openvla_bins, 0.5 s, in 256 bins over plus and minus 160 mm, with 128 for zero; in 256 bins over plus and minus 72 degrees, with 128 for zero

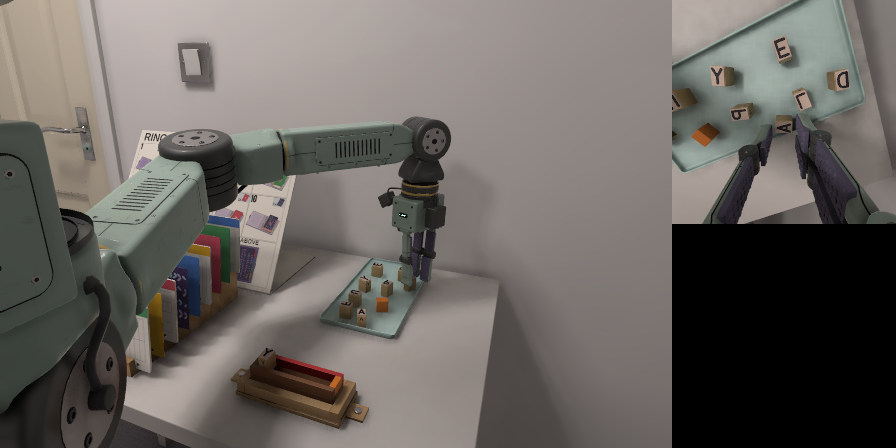R 144 90 792, -1 94 33, 73 -22 65, 27. Base. Camera 387, 0 -94 -33

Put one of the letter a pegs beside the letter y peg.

128 129 128 128 128 128 36 128 128 128
